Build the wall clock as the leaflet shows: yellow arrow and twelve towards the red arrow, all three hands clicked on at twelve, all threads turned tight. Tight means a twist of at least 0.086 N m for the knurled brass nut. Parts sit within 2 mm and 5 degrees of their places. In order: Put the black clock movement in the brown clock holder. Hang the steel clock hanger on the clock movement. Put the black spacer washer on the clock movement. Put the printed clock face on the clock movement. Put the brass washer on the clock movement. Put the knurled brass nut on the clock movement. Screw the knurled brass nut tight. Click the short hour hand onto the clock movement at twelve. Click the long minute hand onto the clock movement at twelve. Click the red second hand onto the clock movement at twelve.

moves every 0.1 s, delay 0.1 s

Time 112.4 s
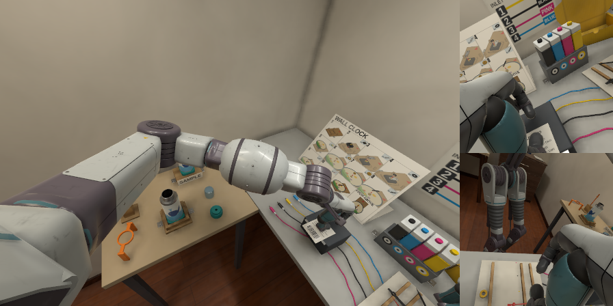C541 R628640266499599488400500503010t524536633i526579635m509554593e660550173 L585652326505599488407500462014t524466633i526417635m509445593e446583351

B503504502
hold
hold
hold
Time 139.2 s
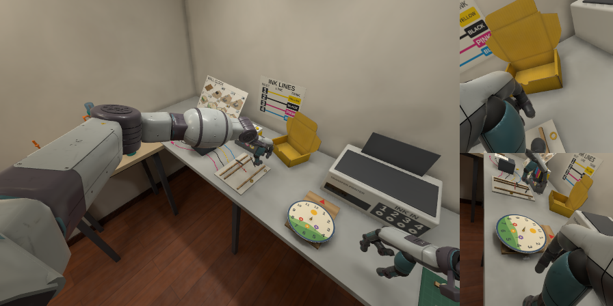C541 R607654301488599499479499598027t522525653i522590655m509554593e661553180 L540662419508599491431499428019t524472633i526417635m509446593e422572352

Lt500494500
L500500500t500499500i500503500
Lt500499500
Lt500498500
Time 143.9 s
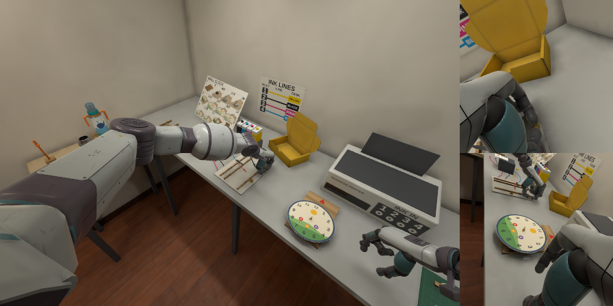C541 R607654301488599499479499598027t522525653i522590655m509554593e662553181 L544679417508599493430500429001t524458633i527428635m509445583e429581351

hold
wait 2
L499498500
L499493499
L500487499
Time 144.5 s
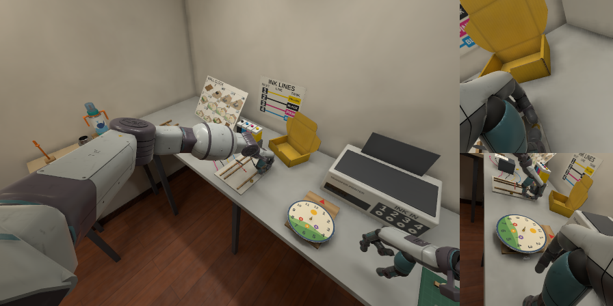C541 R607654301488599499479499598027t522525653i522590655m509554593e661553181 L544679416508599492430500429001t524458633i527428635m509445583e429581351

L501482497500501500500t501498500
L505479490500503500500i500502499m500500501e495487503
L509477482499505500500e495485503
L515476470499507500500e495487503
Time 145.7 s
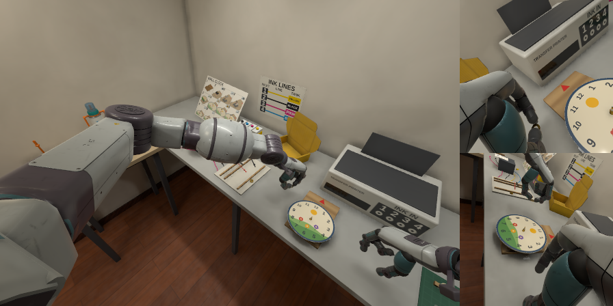C541 R607654301488599499479499598027t522525653i522590655m509554593e662553181 L566659372505599490412500453001t524458633i527429635m509445585e429573353

L528502443499512500500
L524505451499510500500t501497499e523505501
L518506463499508500500
L510504480499505500500m500500501
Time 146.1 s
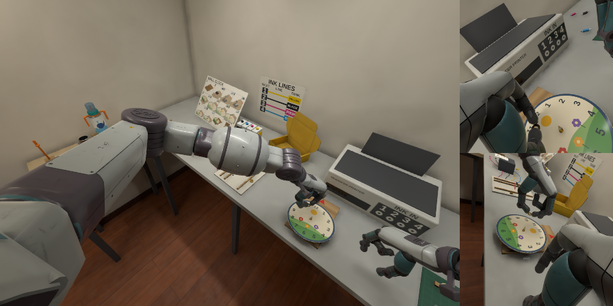C541 R607654301488599499479499598027t522525653i522590655m509554593e661553181 L577661349503599489405500469001t524458633i527429635m509445584e439576354

Li500502499
hold
L499500500
L500501499
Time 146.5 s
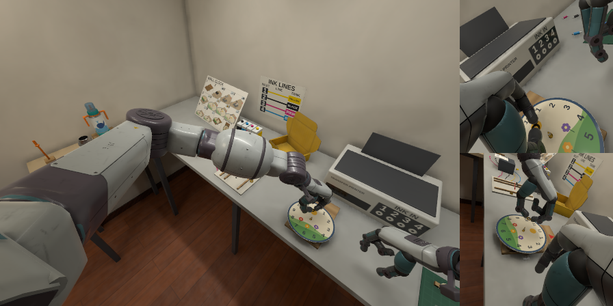C541 R607654301488599499479499598027t522525653i522590655m509554593e662553181 L578661347503599489405500470001t524458633i527429635m509445585e441576354

L503504497
L506508496
L507510495
L507510495
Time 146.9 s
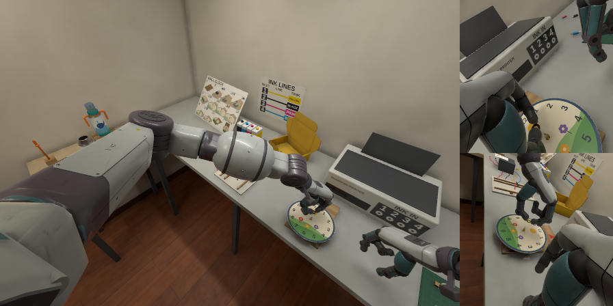C541 R607654301488599499479499598027t522525653i522590655m509554593e662553181 L579663346503599488405500470001t524458633i527429635m509445585e442577353

L504508496
L502506498
L500505500
L500505500
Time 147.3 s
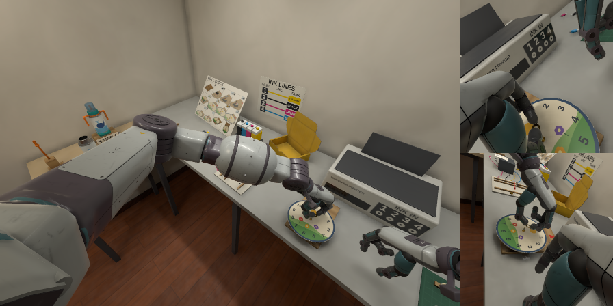C541 R607654301488599499479499598027t522525653i522590655m509554593e662553181 L581666344503599488405500470001t524458633i527429635m509445585e444580353

L500506500
L500506500
L500507500
L499509500
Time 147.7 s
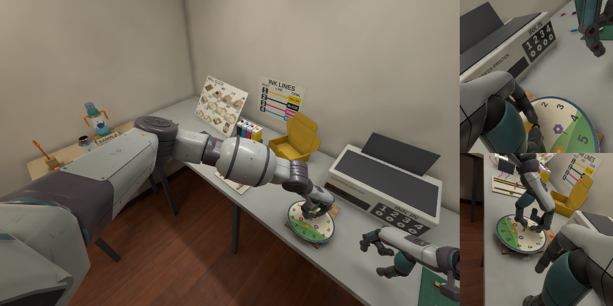C541 R607654301488599499479499598027t522525653i522590655m509554593e662553181 L581668345504599488404500470001t524458632i527428636m509445585e444581352

L499511500
L500512501
L500513501t500499502i501504498
L500514501i501504498
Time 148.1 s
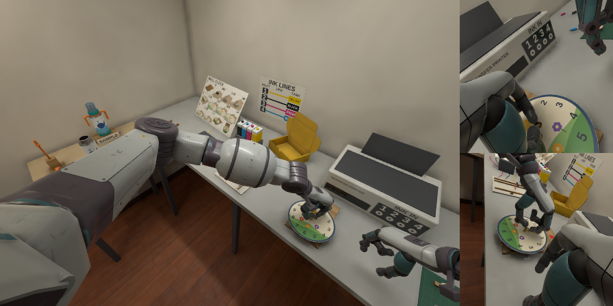C541 R607654301488599499479499598027t522525653i522590655m509554593e662554181 L581669345504599488405500470000t525455629i527429635m509445585e445582352

Lm500500499
hold
Lm500500499
Lm500500499
hold
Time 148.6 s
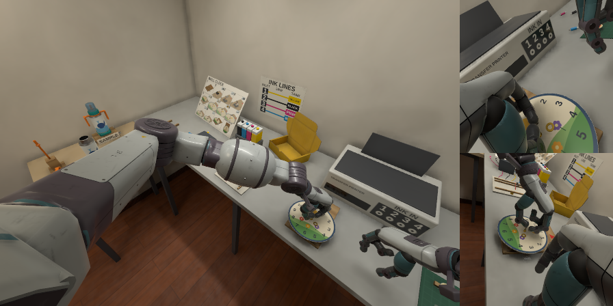C541 R607654301488599499479499598027t522525653i522590655m509554593e662554181 L581669345504599488404500470000t525454628i528431634m509445583e445583352

L501510501
L502507501
L502503501e503497501
L501499500
L501496500t500501503
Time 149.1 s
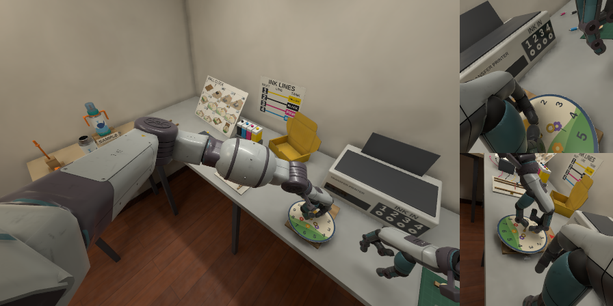C541 R607654301488599499479499598027t522525653i522590655m509554593e662553181 L581668345504599488404500470000t524455630i528431634m509445583e444582352

L500494500t500500501i500501500
L499491502t500499501
L499492503i500501500
Lt500498501i500501501m500500510
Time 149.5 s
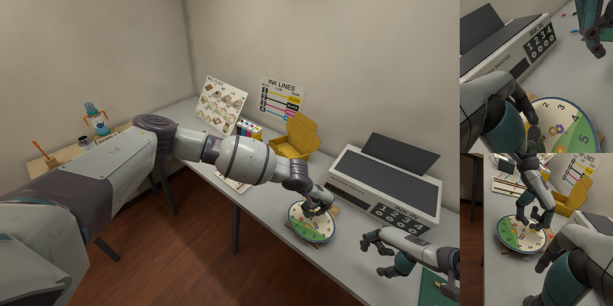C541 R607653301488599499479499598027t522525653i522590655m509554593e662553181 L581665345503599488405500470000t524455632i528432634m509445583e444579353

L500500500t500496501i500503501
Lt500496501
R500500500 L500500498500498500500t500504500i499493500
L501500494500496500500t500509501i499489500
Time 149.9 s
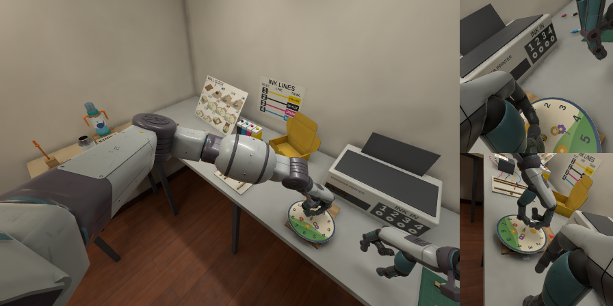C541 R607654301488599499479499598027t522525653i522590655m509554593e661553180 L580665345503599488405500470000t524452634i528434636m509446593e443579353

L501501490500494500500t500510500i499489500
L500501489501493500500t500506500i499494500
L500501490501492499500
L500501490501492499500
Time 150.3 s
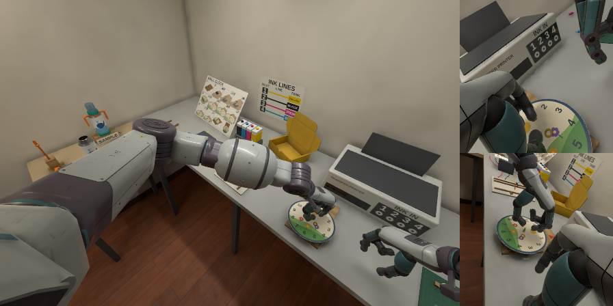C541 R607654301488599499479499598027t522525653i522590655m509554593e661553181 L581665341505599489408501460008t524462633i526422635m509445593e443584351

L500504492500494500500
L500510495
L501513499
L500514500
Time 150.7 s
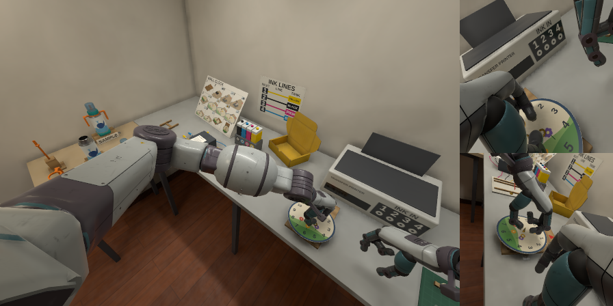C541 R607653301488599499479499598027t522525653i522590655m509554593e662553181 L581667339506599490410501456008t524462633i526422635m509445593e443587350

L500511500e501504499
L500509500e501502499
L500507500e501502499
L500505500
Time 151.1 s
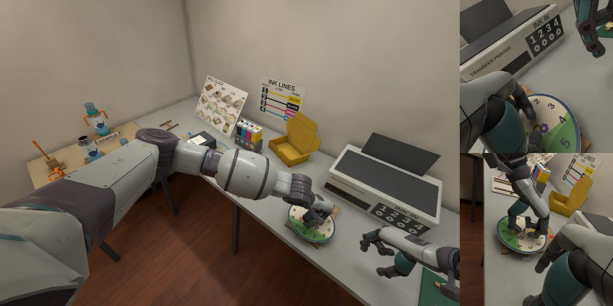C541 R607653301488599499479499598027t522525653i522590655m509554593e662553181 L581672339506599490410501456008t524462633i526422635m509445593e444589349

L500505500
L500503500
Lm499500500
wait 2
Lt500495500i500503500
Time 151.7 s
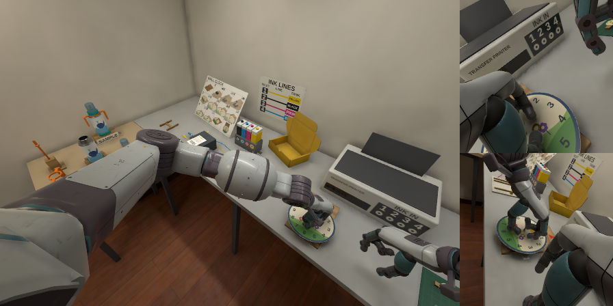C541 R607654301488599499479499598027t522525653i522590655m509554593e662553181 L581673339506599490410501456008t524462633i526422635m508445592e444590349

Li501505500
L499502500
Lt500497500i501505500
Lt500497500i500505500
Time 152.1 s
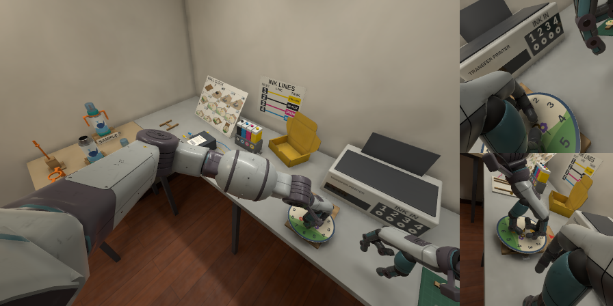C541 R607654301488599499479499598027t522525653i522590655m509554593e662553181 L581673339506599490410501456001t524457634i527427635m508445592e444590349

Lt500497500i500505500
L500502500t500500499i500501499
Lt501499498i501503498m501500497
Lt500499498m501500496
Lt500497499i500504499m500500496
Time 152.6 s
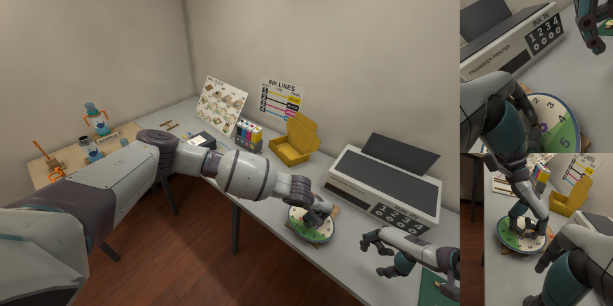C541 R607654301488599499479499598027t522525653i522590655m509554593e662553181 L581673339506599490410501456000t524457633i527428636m508445591e444590349

Lm500500496
hold
Lm500500496
hold
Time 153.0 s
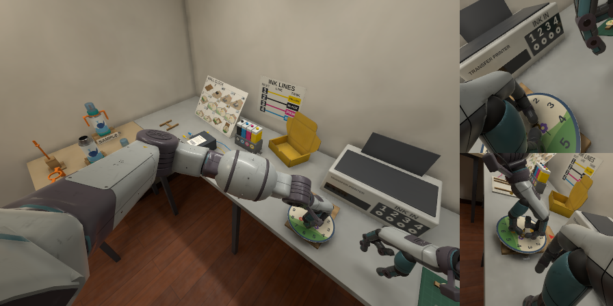C541 R607654301488599499479499598027t522525653i522590655m509554593e662553181 L581673339506599490410501456000t524458633i527429636m509445586e444590349

hold
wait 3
L500500500
L500497500
L500494500
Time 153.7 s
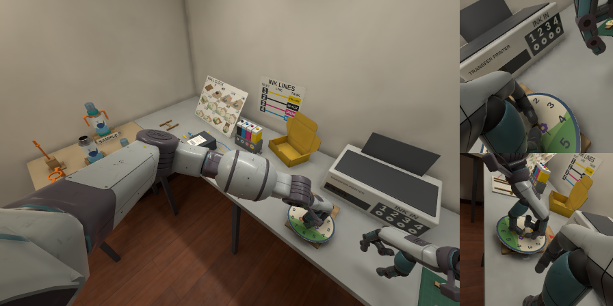C541 R607654301488599499479499598027t522525653i522590655m509554593e662553181 L581673339506599490410501456000t524458633i527429636m509445583e444590349

L500492500
L499491500i500503498m500500501
L499490500
L500488502
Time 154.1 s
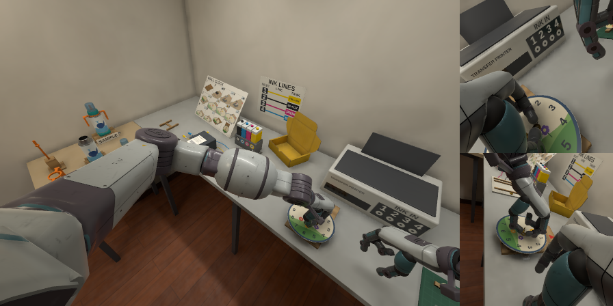C541 R607654301488599499479499598027t522525653i522590655m509554593e662553181 L581670339506599490410501456000t524458634i527429636m509445583e443589349

L499489503t500497499m500500501
L497490508
L494492512e494489504
L493494516e493489504
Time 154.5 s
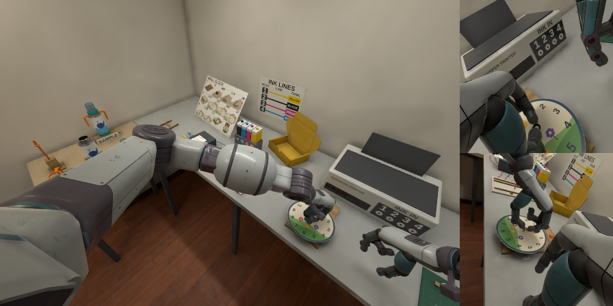C541 R607654301488599499479499598027t522525653i522590655m509554593e661553181 L580665341506599490410501456000t524458634i527429636m509445585e442586350

L493498516e493492502
L494501512e494496501
L496500508
hold
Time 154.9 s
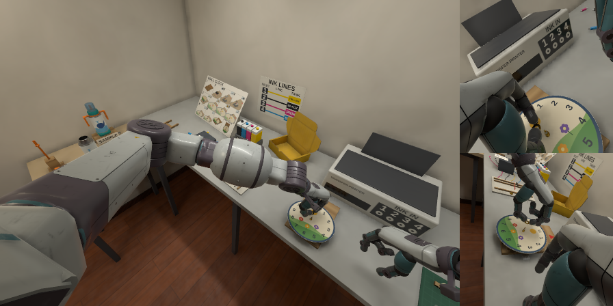C541 R607654301488599499479499598027t522525653i522590655m509554593e662553181 L578664347506599490410501456000t524458634i527429636m509445585e439583351

hold
hold
hold
L501502497
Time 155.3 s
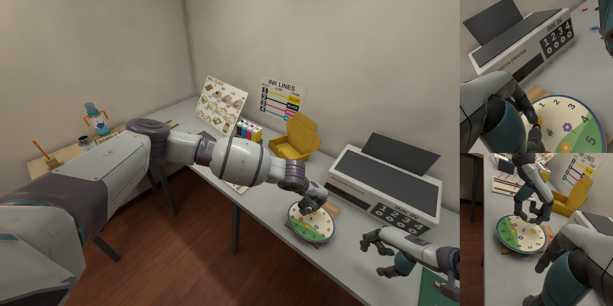C541 R607654301488599499479499598027t522525653i522590655m509554593e662553181 L577664347506599490410501456000t524458634i527429636m509445585e439582352

L503503494
L504504491
L504503492
L502504495
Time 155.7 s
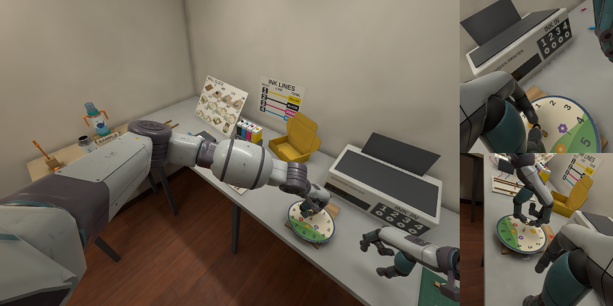C541 R607654301488599499479499598027t522525653i522590655m509554593e661553181 L578665344506599490410501456000t524458634i527429636m509445585e440584351

L500505498
L500506500
L500505500
L500505500
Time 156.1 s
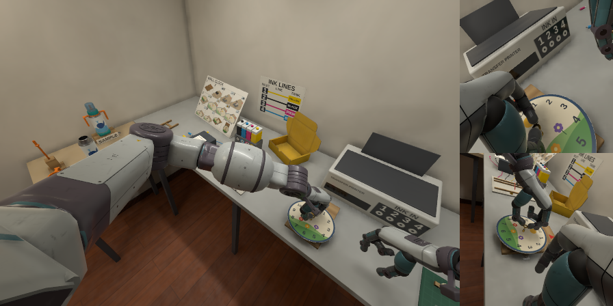C541 R607654301488599499479499598027t522525653i522590655m509554593e662553180 L579667344506599490410501456000t524458634i527429636m509445585e441585351

L500506500
L500507500
L500507500
L500508500
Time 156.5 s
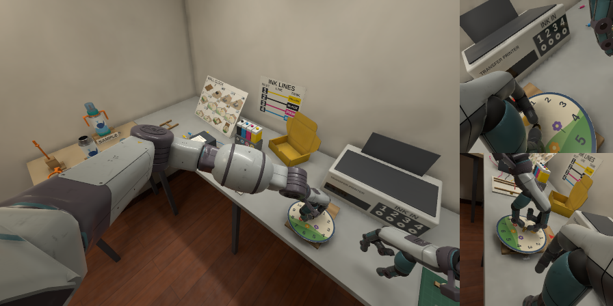C541 R607654301488599499479499598027t522525653i522590655m509554593e661553181 L579669344506599490410501456000t524458634i527429636m509445585e441587350

L500507500
L500506500
L500504500
hold
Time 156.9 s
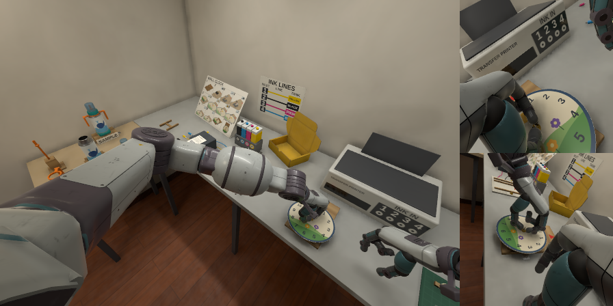C541 R607654301488599499479499598027t522525653i522590655m509554593e662553180 L579672344506599490410501456000t524458634i527429636m509445585e441589349

L500501500
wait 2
Lt500498499i500501499
Lt500499500i500501500
Lt500501500i500499500
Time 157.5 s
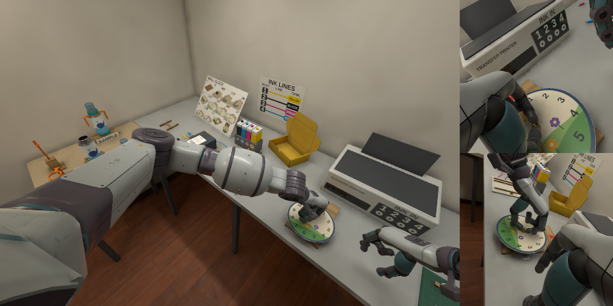C541 R607654301488599499479499598027t522525653i522590655m509554593e662553180 L579672344506599490410501456000t524458634i527429636m509445585e441589349

hold
Lt500502500i500498500
Lt500504500i499494500m500500504
Lt500506500i499492500m500500506
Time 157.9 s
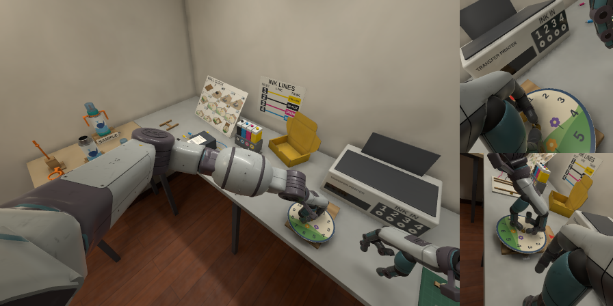C541 R607654301488599499479499598027t522525653i522590655m509554593e662553180 L579672344506599490410501456003t524459634i527427636m509445585e441589349

Lt500504500m500500506
Lt501501500
Lm500500502
L500499500
hold
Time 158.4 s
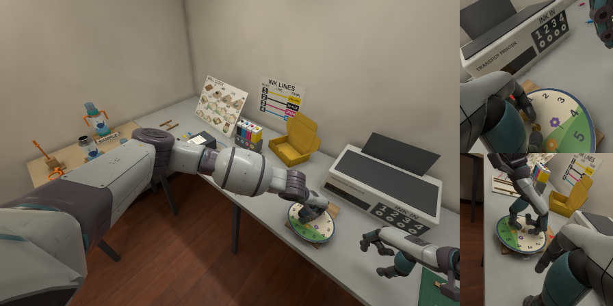C541 R607654301488599499479499598027t522525653i522590655m509554593e662553180 L579672344506599490410501456010t524463634i526420636m509446592e441589349

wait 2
L500499500
Le500496501
L500497500
L500495500
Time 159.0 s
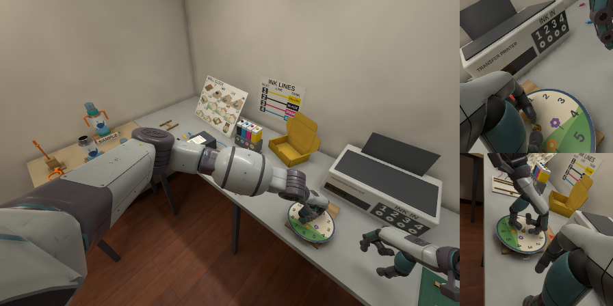C541 R607654301488599499479499598027t522525653i522590655m509554593e662553181 L579672344506599490410501456010t525463634i526420636m509446592e441588350

L500491500
L500486500
L500484500
L500485500
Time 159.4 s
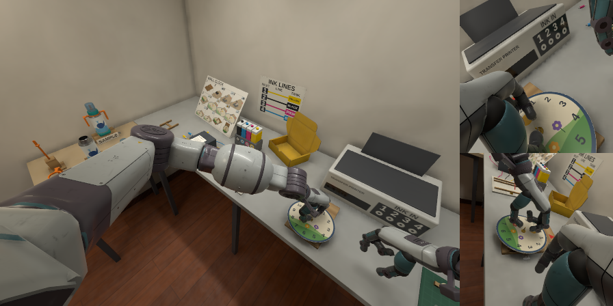C541 R607654301488599499479499598027t522525653i522590655m509554593e662553181 L579668344506599490410501456010t525463634i526420636m509446592e441586350

L500489500
L500494500
hold
hold
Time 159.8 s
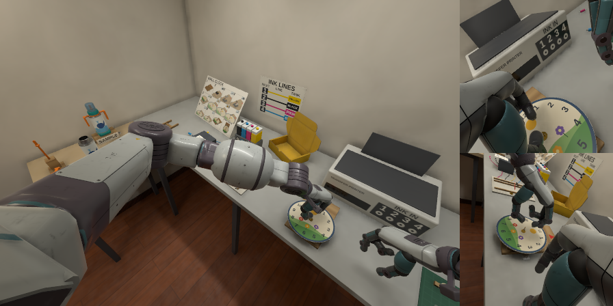C541 R607654301488599499479499598027t522525653i522590655m509554593e662553181 L579664344506599490410501456010t525463634i526420636m509446592e440584351

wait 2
R510493501500497500500 L495497506500510500500t500501499e497483506
R519487501500494500500 L489494511500519500500e495468510
R526485502500492500500 L486492516500523500500e496456512
R526489502500491500500 L485495515499523500500e500462509
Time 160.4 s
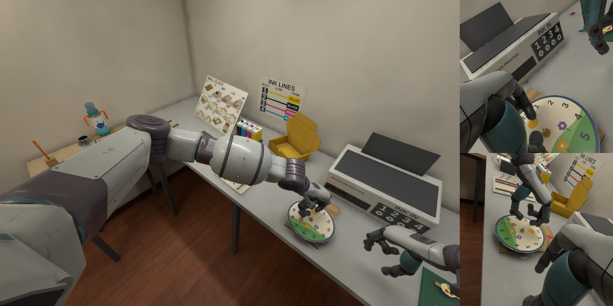C541 R611651301488599498475499597027t522525653i522590655m509554593e661552179 L576663346504599490405501467011t524464633i526420636m509446592e439578353

R527491503500492500500 L486496517499522500500e499474506
R529493503500492500500 L486497517499522500500e497490502
R532494503500491500500 L485497517499523500500e497500500
R535494503500490500500 L484497517498523500500e497508498
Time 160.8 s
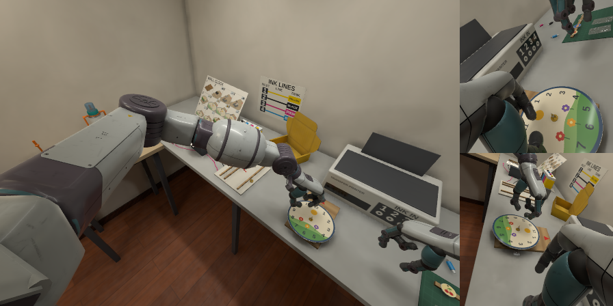C541 R623647302488599497462499593027t522525653i522590655m509554593e661551178 L570661353500599489400500502011t524464633i526420636m509446592e438567355

R537494504500489500500 L484497517498524500500e499515497
R544496504500487500500 L481499519499529500500e504519496
R551498504499485500500 L478499523499533500500e511517496
R558498505499484500500 L475499527499537500500e519512497
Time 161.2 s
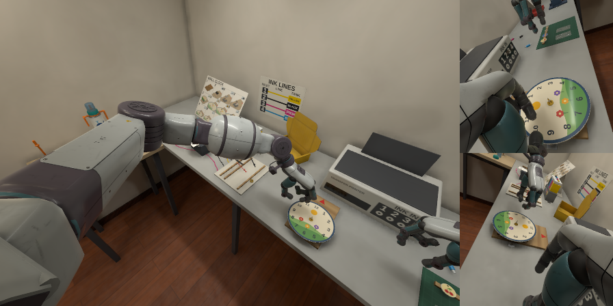C541 R637645303489599496450498586027t522525653i522590655m509554593e662551180 L563660359497599489406501533011t524464633i526420636m509446592e438572354

R561501506499483499500 L473500528499539501500e528507499
R563503506500482499500 L473501529500540501500e535503500
R563503506500482499500 L472500529500541501500e539498500
R559505505499482499500 L472500529500541502500e541496499
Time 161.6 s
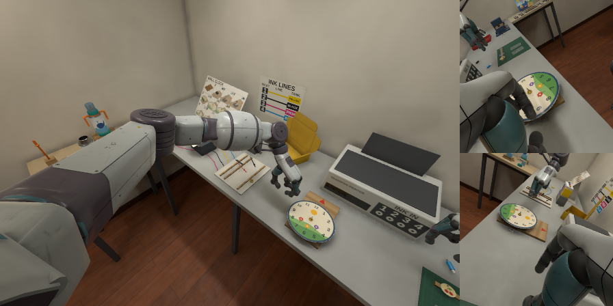C541 R662644305490599494431498572027t522525653i522590655m509554593e663553191 L552660371493599492436501576011t524464633i526420636m509446592e446576354

R552508504499483499500 L471501529500541502500e541495498
R535507503499489499500 L472502529500541502500e539493498
R516503501498495498500 L472502528501541502500e534492498
L473503525501540502500e528493497
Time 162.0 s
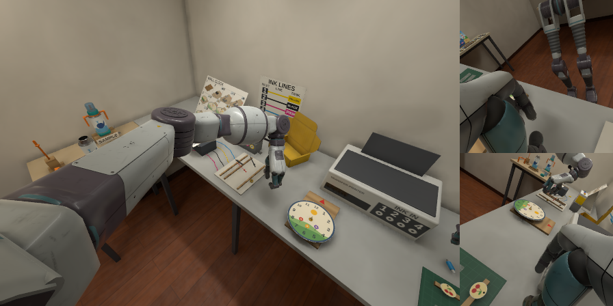C541 R682646307491599493417496555027t522525653i522590655m509554593e662557208 L540661383490599498487501599011t524464633i526420636m509446592e460574353

L474502524502538502500e521492498
L478503520502533502500e514492499
R500502500500500500500 L484505515501527502500e508495500
L491503510501517502500
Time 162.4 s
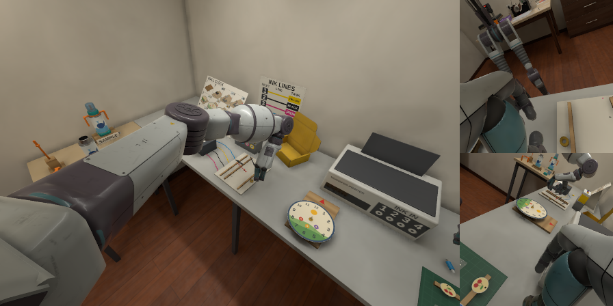C541 R683646307493599491416499554027t522525653i522590655m509554593e662557210 L530662393490599504539500592011t524464633i526420636m509446592e468571353

L496501505
L499499502501502501500
L499500500
hold
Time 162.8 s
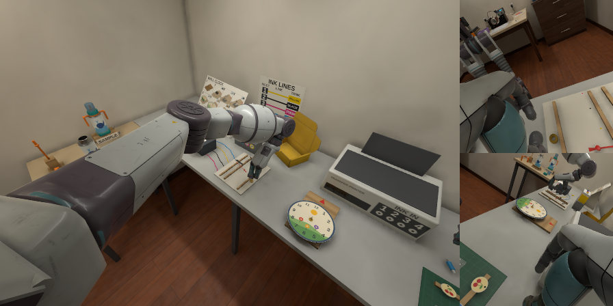C541 R683646307493599491416499554027t522525653i522590655m509554593e662557210 L527662395490599506552500585011t524464633i526420636m509446592e468570353

hold
L499506501500499500500
L497515501500498500500
L496522501500497500500
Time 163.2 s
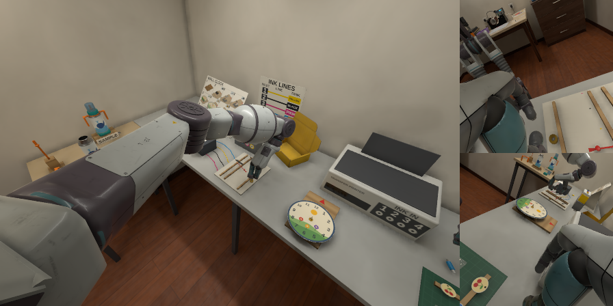C541 R683646307493599491416499554027t522525653i522590655m509554593e662557210 L527663395490599506552500585011t524464633i526420636m509446592e469571353

L496522502500497500500
L496522502500497500500
L496522502500497500500
L497520501
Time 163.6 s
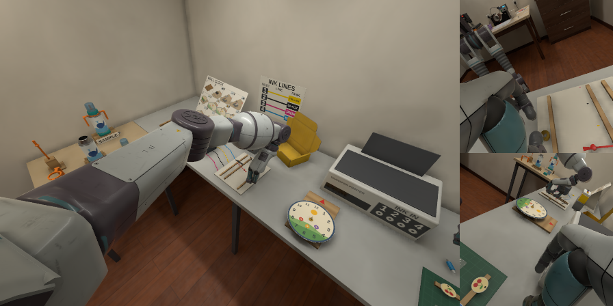C541 R683646307493599491416499554027t522525653i522590655m509554593e662557210 L525673396489599505548501588011t524464633i526420636m509446592e471578350

L498517500e506507496
L500512500
L500508500
hold
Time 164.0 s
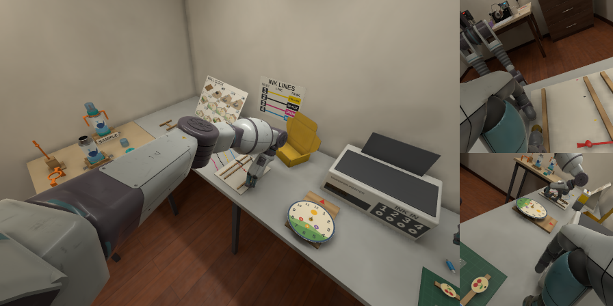C541 R683646307493599491416499554027t522525653i522590655m509554593e662557210 L524679396489599505547501588011t524464633i526420636m509446592e473581349

Lt500501501i500499500
hold
hold
L500502500500499500500t500498501i500502500
